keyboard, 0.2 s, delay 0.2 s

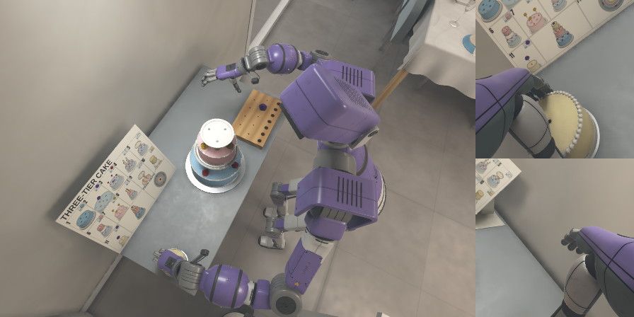R 7 928 777, -17 98 1, -98 -17 3, 96, tips 15 -31 111, 21 125 112, 4 125 113, -13 125 109. L -150 1126 100, 0 100 0, 89 0 -45, 96, tips 15 19 119, 21 -109 122, 4 -110 123, -12 -109 120. Base. Camera 1901, 8 90 43, 100 -8 0

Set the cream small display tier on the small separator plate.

L> x10 thumb 0 -7 1 index 0 1 -1 middle 0 7 0 ring 0 6 0
